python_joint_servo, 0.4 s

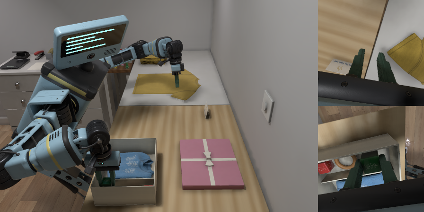R joints 126 103 -76 122 98 -104 -71, 329 -507 891, 0 0 -100, -100 -3 0, 33. L joints 134 35 -82 86 -83 97 -127, 590 182 940, 7 -10 -99, 0 100 -10, 26. Torso joints 280. Base. Camera 569 -1177 1581, -6 87 -50, 100 4 -4
right.servo_j([2.207, 1.791, -1.318, 2.130, 1.716, -1.810, -1.241])
right.gripper.move(0.033)
left.servo_j([2.345, 0.610, -1.424, 1.494, -1.443, 1.700, -2.223])
left.gripper.move(0.026)
torso.move(0.280)
base.move(0.000, 0.000, 0.000)

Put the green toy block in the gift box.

right.servo_j([2.192, 1.799, -1.334, 2.137, 1.703, -1.782, -1.245])
right.gripper.move(0.029)
